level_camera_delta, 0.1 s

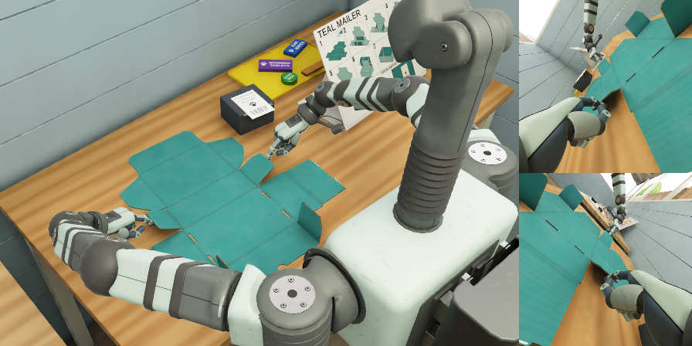R 63 987 1074, -19 98 -11, -90 -22 -38, 0, tips 28 65 79, 24 91 102, 5 34 54, -9 32 49. L -296 984 786, 13 98 16, -58 21 -79, 0, tips 28 -66 80, 24 -91 102, 4 -34 54, -9 -31 49. Base. Camera 1010, 0 70 71, 100 0 0

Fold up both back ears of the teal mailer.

R480480483501500499500t500500500i500501499m500500500r500500501 L520480516499500501500t500499500i500498500m500500500r500500501
